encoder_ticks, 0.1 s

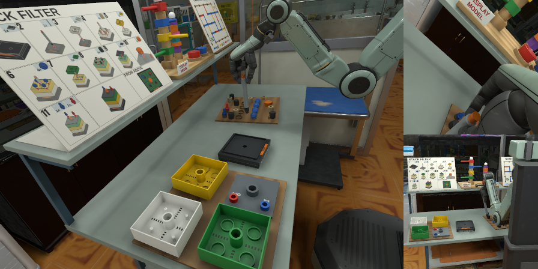R joints -15 25 114 -12 -103 0, 647 116 224, 1 -14 -99, 100 9 0, 6, tips 20 39 149, 21 73 149, 8 54 76, -14 51 68. Torso joints 715. Base. Camera 316 914 494, 50 -70 -50, -85 -52 -12
1879,2336,3349,1906,873,2048,6,20,39,149,21,73,149,8,54,76,-14,51,68,715,0,0,2048

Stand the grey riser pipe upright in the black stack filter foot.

1870,2325,3368,1988,873,2017,0,20,47,146,22,64,147,8,54,76,-14,51,68,715,0,0,2048
